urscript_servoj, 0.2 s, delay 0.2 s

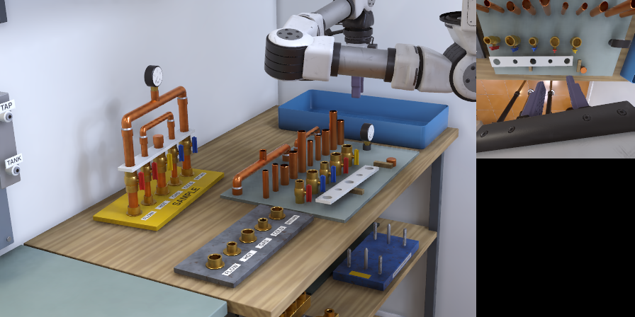R joints -31 95 77 125 78 98 70, 564 -206 236, 0 -1 -100, 24 -97 1, 37. Torso joints 684. Base. Camera -157 1541 756, 49 -80 -34, -86 -51 -4
servoj([-0.5349, 1.6505, 1.3372, 2.1825, 1.3679, 1.7069, 1.2241])
rq_move(168)
set_torso([0.684])
set_base([0.000, 0.000, 0.0000])

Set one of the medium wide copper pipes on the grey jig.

servoj([-0.6391, 1.5888, 1.4453, 2.0322, 1.5050, 1.6627, 1.3834])
rq_move(177)
